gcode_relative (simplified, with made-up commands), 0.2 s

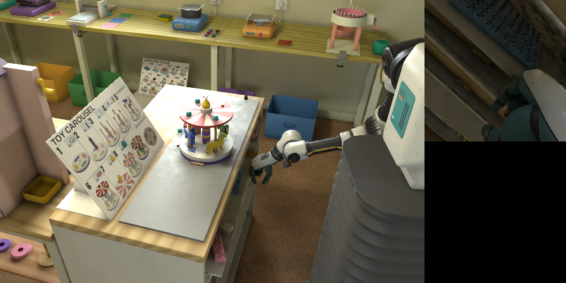R 348 -381 645, 0 0 -100, 100 -4 0, 9, tips 15 30 124, 15 64 126, 6 44 75, -10 40 66, -22 39 59. Base. Camera 451 768 1652, 6 -81 -58, -100 -8 0

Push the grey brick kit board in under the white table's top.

G91 G1 X-15.7 Y2.8 Z-0.1 A0.0 B0.0 C0.0 S9.7
